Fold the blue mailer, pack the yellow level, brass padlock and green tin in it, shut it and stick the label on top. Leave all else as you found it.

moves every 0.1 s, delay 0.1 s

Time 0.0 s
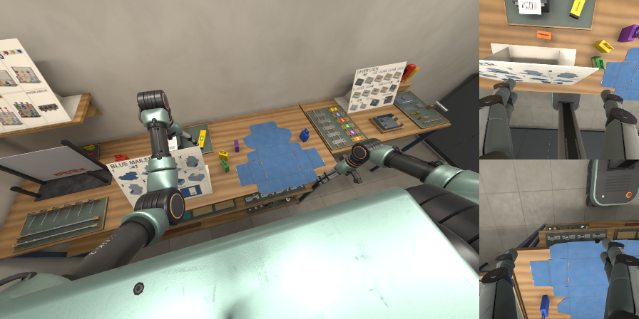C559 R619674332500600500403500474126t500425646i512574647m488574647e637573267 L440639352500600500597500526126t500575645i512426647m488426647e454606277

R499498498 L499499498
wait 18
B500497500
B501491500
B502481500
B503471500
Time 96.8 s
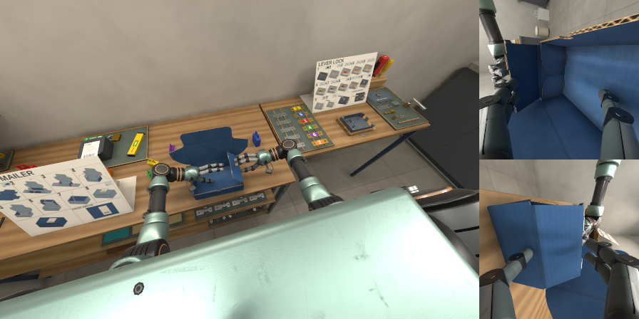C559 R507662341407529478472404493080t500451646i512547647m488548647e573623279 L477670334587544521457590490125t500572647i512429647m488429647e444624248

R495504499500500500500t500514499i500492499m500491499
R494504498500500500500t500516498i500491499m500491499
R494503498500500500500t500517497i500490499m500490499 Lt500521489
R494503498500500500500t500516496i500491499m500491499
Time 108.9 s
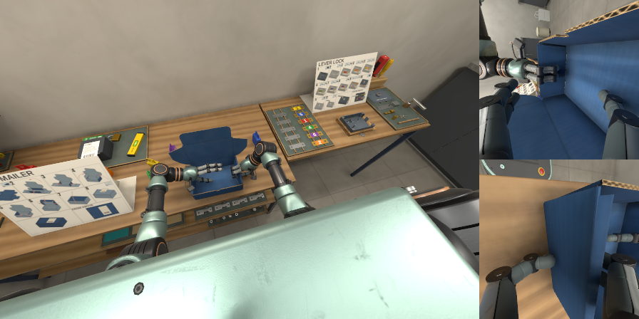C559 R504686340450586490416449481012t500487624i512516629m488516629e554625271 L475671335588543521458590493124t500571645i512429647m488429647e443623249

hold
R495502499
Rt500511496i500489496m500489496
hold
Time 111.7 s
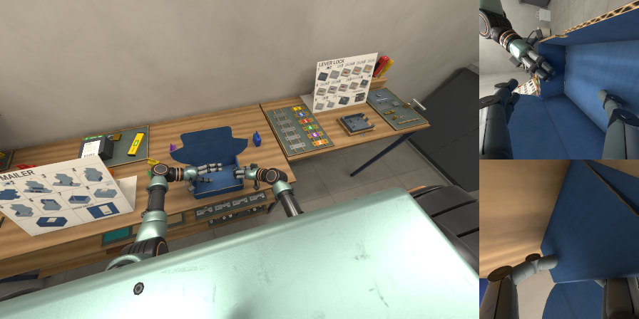C558 R505680347434559547426462445011t500489624i512517630m488516631e563627245 L476671335588542521458591493124t500570646i512429647m488429647e444623250

R505515501i500492496
R503516500t500497500i500492496m500494495
R500516500
R499516499
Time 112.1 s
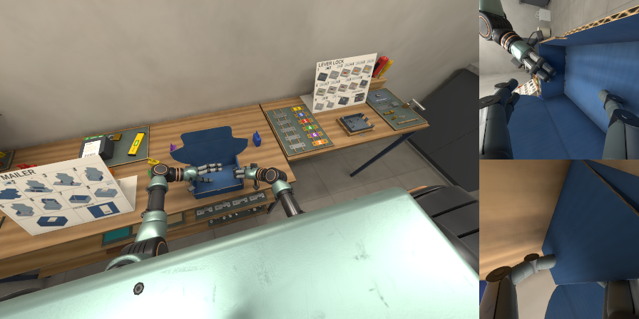C558 R505681348435560546425461446014t500487625i512518628m488517629e563627247 L476671336588542521458591494125t500571645i512429647m488429647e443623251

Lt500527486
R500514500503498501500i500492498
R501513500
hold
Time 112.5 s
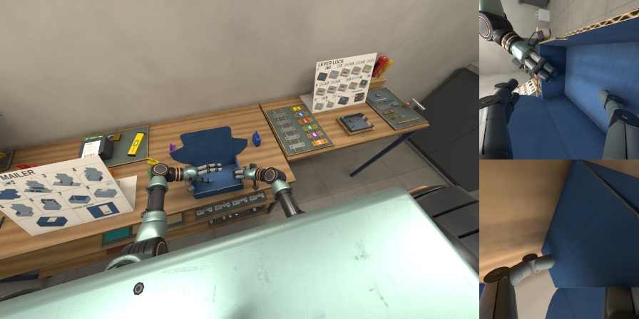C558 R504681347435560545426460446015t500485624i512517628m488517628e562627247 L476671336588543521458590493125t500571645i512429647m488429647e443623250

Ri500491499 Lt500526487
hold
R501511500t500498500i500494499m500497498 L499509497t500513494
R500502500m500498498 L499499497497500501500t500499500i500504501m500504501
R498491499t500496501i500497499m500500498 L500485497497500502500t500488503i500510503m500510503
R497482498500498500500t500494503i500500501m500503499 L500471499498500502500t500475505i500519504m500519504
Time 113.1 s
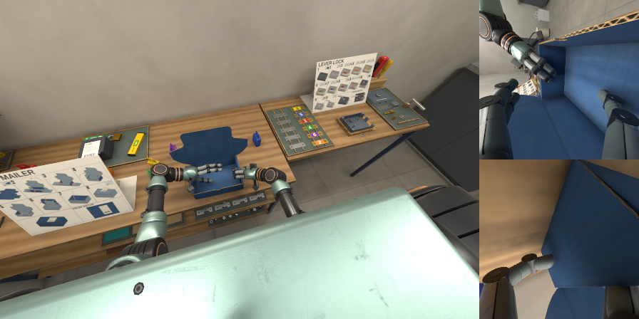C558 R504681347435561545426461446016t500484624i512517629m488517628e562627246 L476670334588544521457590492124t500571645i512430647m488430647e443624249

R497477496496499500500t500495504i500504502m500505502 L500465498499500503500t500471503i500520503m500521503
R499477495493500499500t500493503i500510502m500508503 L497463496498500505500t500507497i500495497m500495497
R499478496492500499500t500497502i500507501m500505503 L493460495498499507500t500508498i500495498m500495498
R500482498491500498500t500493502i500509501m500508502 L489464493497498505500t500517496i500488496m500487496
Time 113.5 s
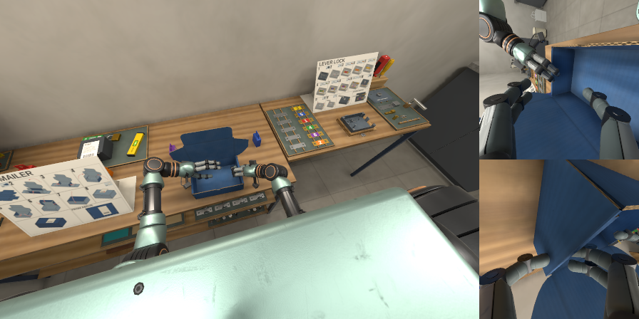C559 R503673345435564541426458447025t500478628i512519630m488521629e561627244 L475657333585549520452587490085t500549649i512447650m488447650e445624244

R502485499491500498500t500498501i500503500m500503501 L484467488496496503500m500493498
R504487499491500498500t500493500i500507500m500506500 L477467482496495502500t500506498
R505488498491500498500t500498500i500503500m500502500 L470466476495494503500
R505488498492500498500t500494502i500507502m500506502 L467468472495494504500i500499500
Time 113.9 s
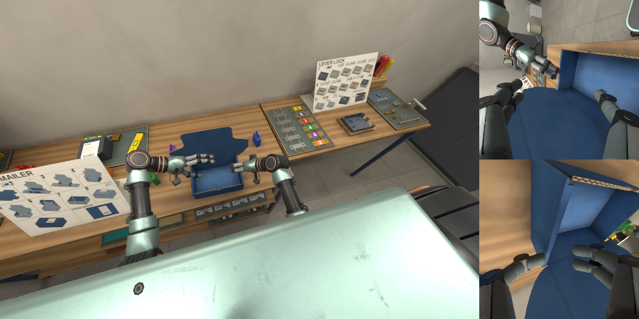C559 R504666344437571532425454453037t500472629i512526630m488527630e561627248 L468643328580555522447583483113t500565646i512436647m488435647e441625240

R504489498492499498500 L465469471495494504500
R503489498494497500500m500504501 L464470470494494505500
R502489498496495501500 L465471471493494507500
R502488497497494502500 L466471471493494508500
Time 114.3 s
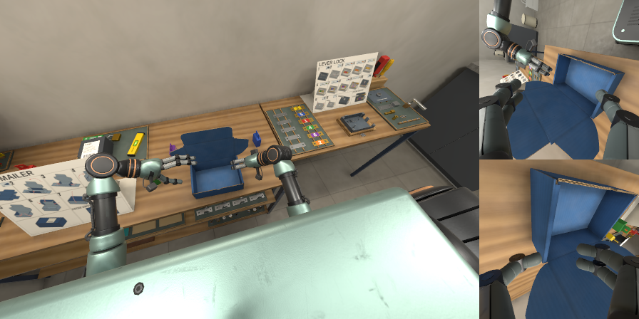C559 R505662343438575523425450457049t500467631i512532632m488532632e562627253 L453629317574563524444578471115t500566645i512435646m488435647e422623230

R502487496496493503500 L467471471493494509500
R502487494496493503500 L469472473492495509500
R502488495496494502500 L471474475492495509500
R502489496497494502500 L474477477493495509500
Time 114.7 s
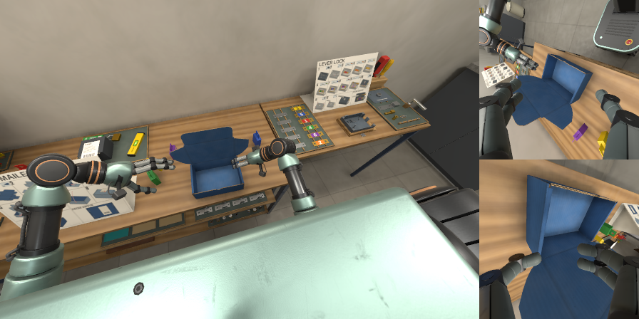C559 R506657342434574513430446453050t500466631i512533632m488533632e567627259 L439618305563574523438566458115t500566645i512435646m488435647e395607220

R502491496498495502500 L478481480493496509500
R503492496498496502500 L480483482494497508500
R503492496497496502500 L482483484494497507500
R502493497498496502500 L486487486495498506500
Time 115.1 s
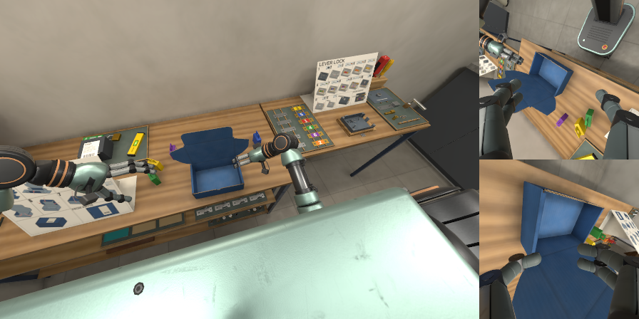C559 R507653340431572505435442450050t500466631i512533632m488533632e569627262 L428609297551584518433553448115t500566645i512435646m488435647e376580212

R502495497499497501500 L490490490496499505500
R501494497499497501500 L491491492497499504500e490428499
R501494498498497501500 L495493495498499503500e495430500
R502495498498497502500 Le498459502
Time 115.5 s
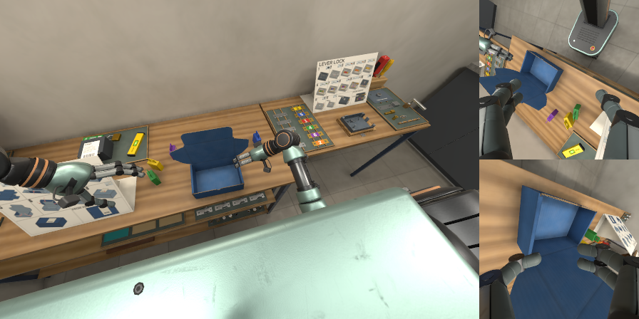C559 R507651339430571500439440449050t500466631i512533632m488533632e571626264 L423605292545588514431544443115t500566645i512435646m488435647e369554210

R502497498
L500499499
hold
hold
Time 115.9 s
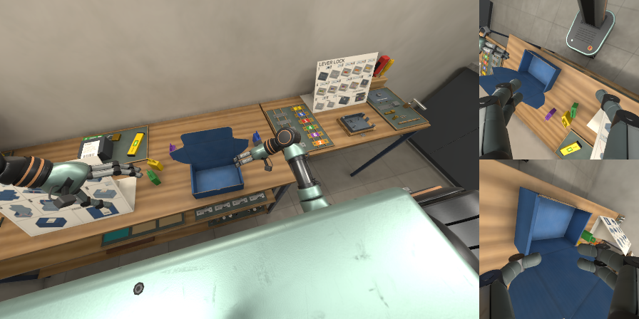C559 R507649338429570497441438448050t500466631i512533632m488533632e571626266 L422604292543589513430542442115t500566645i512435646m488435647e368543210

hold
hold
R502500499 L502499498
R503500498 L503499498
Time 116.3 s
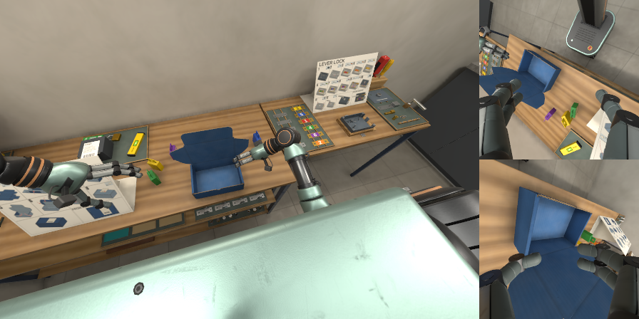C559 R507649338429570497441438448050t500466631i512533632m488533632e572626266 L422604292543589513430543442115t500566645i512435646m488435647e369543210

hold
hold
hold
B499501499
B498503496
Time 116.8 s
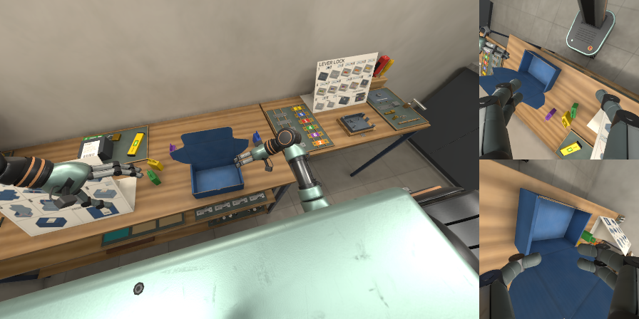C559 R507649338429570497441438448050t500466631i512533632m488533632e572626266 L423604292543589514430543442115t500566645i512435646m488435647e369543210

B495507492
B492511488
B488516483
B486521479
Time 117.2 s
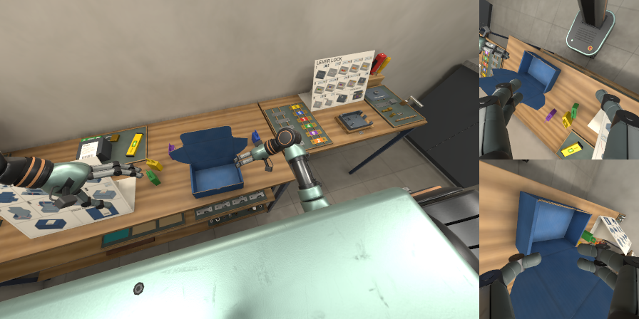C559 R507649338428570497441438448050t500466631i512533632m488533632e572626265 L423604291543589513430542442115t500566645i512435646m488435647e368543209

B483525474
B481529470
B478532466
B475537461
